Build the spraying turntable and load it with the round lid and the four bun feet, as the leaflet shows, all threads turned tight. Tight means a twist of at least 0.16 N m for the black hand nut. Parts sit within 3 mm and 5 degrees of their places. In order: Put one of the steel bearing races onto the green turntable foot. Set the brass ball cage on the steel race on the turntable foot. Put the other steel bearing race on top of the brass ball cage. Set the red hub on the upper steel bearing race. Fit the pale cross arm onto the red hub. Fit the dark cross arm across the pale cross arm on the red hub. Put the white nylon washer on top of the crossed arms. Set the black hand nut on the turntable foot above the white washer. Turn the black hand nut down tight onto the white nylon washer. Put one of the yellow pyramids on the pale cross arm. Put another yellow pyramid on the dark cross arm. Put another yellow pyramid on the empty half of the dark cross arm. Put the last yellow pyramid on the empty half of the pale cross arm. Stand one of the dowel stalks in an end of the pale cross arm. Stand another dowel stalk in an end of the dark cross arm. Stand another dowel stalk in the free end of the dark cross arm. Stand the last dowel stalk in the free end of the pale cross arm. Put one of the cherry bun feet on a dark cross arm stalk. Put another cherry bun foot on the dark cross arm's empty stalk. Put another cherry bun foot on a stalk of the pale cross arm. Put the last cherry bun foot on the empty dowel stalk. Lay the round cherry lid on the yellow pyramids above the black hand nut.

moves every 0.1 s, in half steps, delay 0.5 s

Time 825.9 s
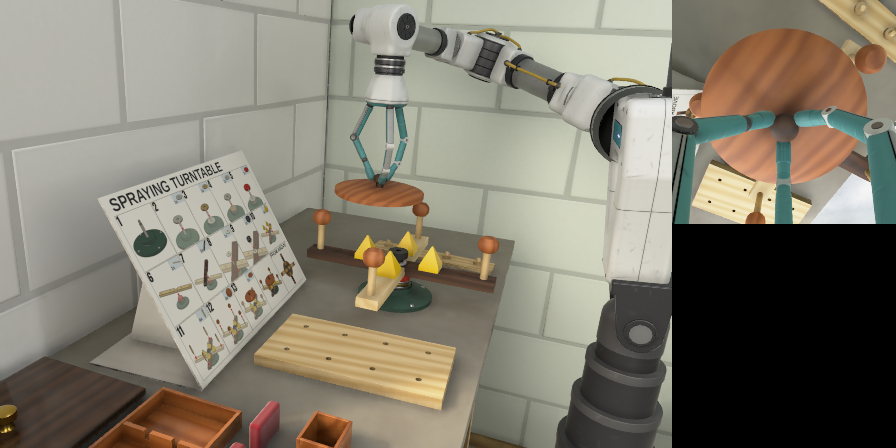C517 R528557518499600501593501463022t500484698i514509698m483509699e588494582

R504546493
R503522497
hold
hold
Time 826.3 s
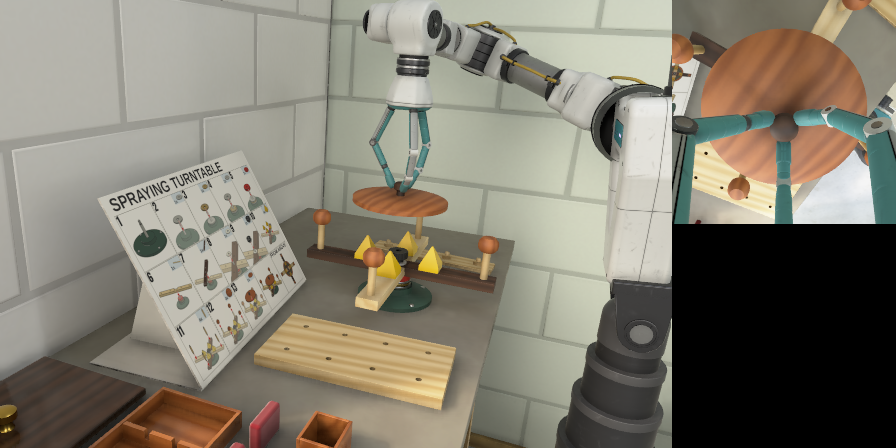C517 R536562504499600501593501463022t500483698i515508698m484509699e582496578

hold
hold
hold
hold
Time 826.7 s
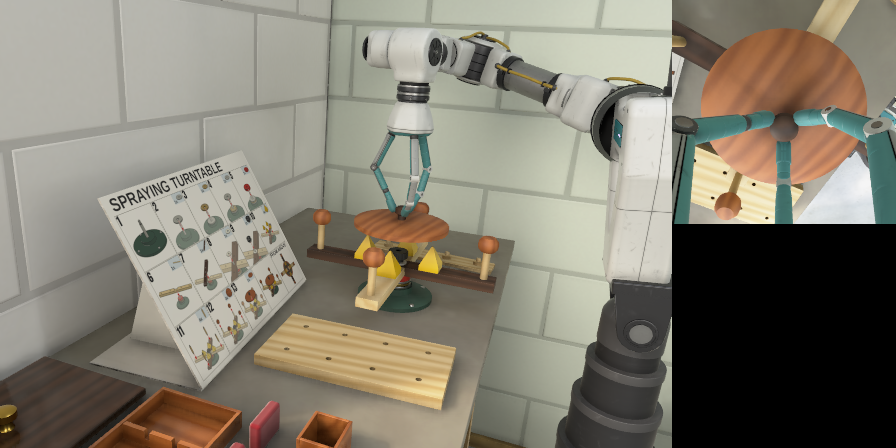C517 R536570503500600500593500463022t500483698i515508698m484509699e582499579

R499498498
hold
hold
R501498498
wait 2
R501510496
R503524497e503510505
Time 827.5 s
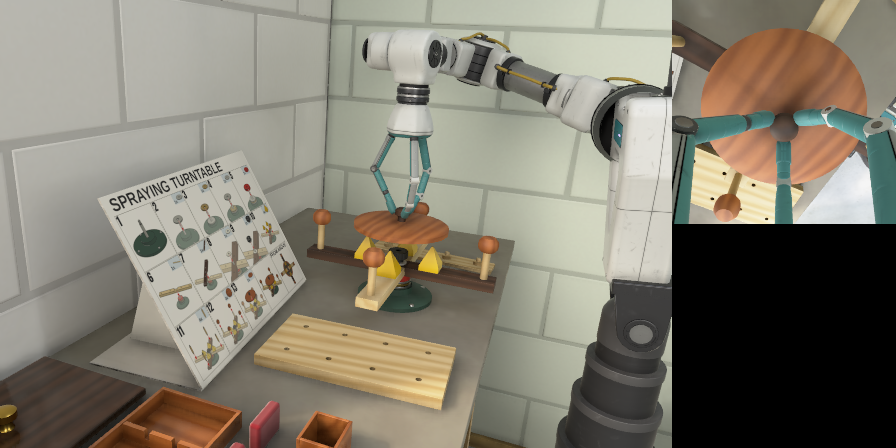C517 R536570503500600500593500463022t500483698i515508698m484509699e582500579

R503532497e503510505
R502530499
R501518496
hold
R501502496
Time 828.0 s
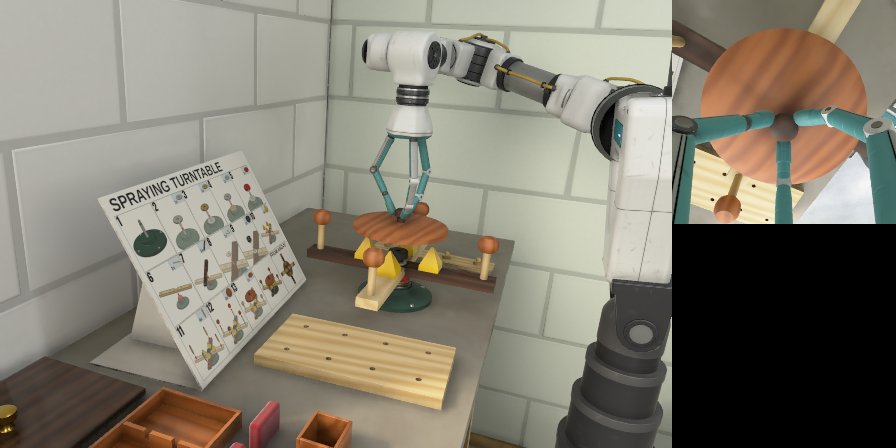C517 R536572503500600500593500463022t500483698i515508698m484509699e581500579

hold
hold
hold
Rt500506499i491494497m510495497
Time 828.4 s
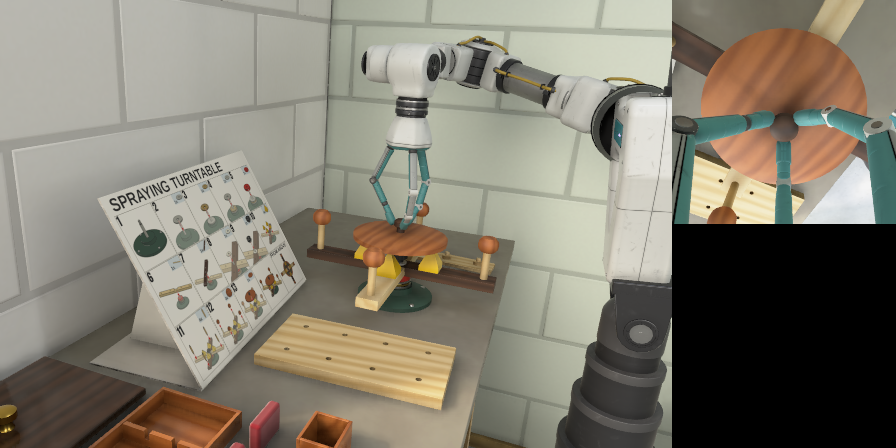C517 R536576503500600500593500463022t500483698i515508698m484509699e581501579

Rt500501500i500500501m500500501
Rt500499500i501500500m499500500
Rt500499499i501501499m499501499
Rt500498499i501501499m499501499
Rt500498500i502501500m498501500
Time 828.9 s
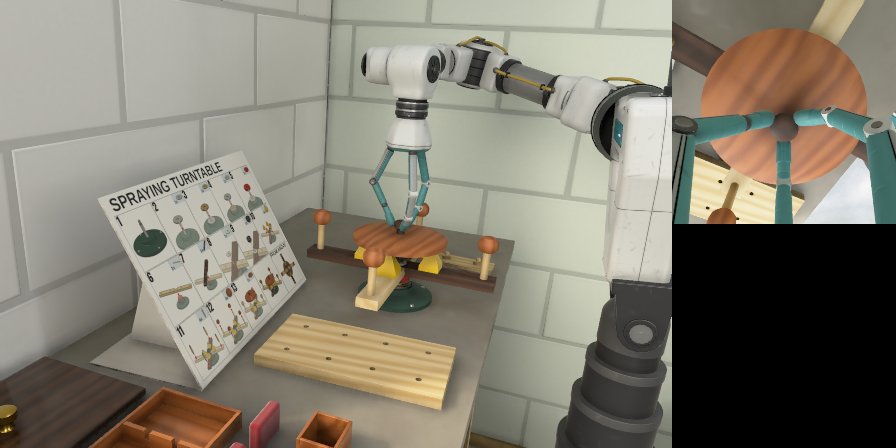C517 R536577503500600500593500463022t500483698i515508698m484509699e581501579

Rt500494501i505503501m496502501
Ri505503501m496502501
Rt500496501
Rt500498500i502501500m498501500
Rt500499500m499501500
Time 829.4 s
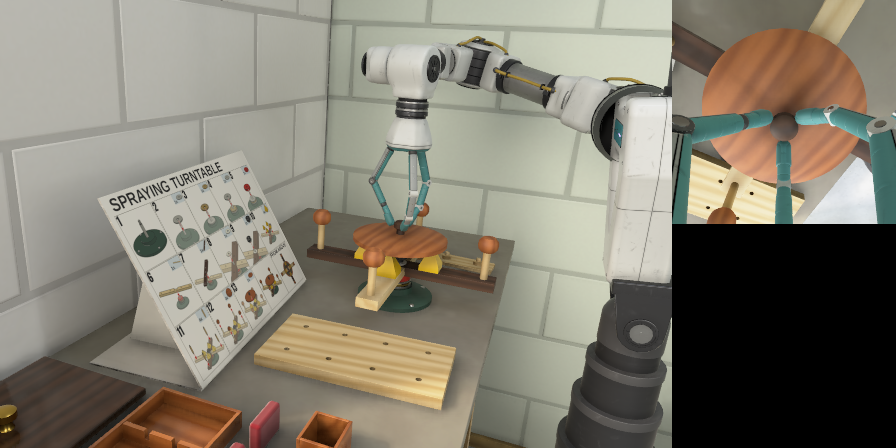C517 R536577503500600500593500463028t500480698i517510698m481511699e581501579

Rt500499500
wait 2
R502480501
R505460505t500497500i503502500m497502500
R513438529t500491500i508505500m492505500
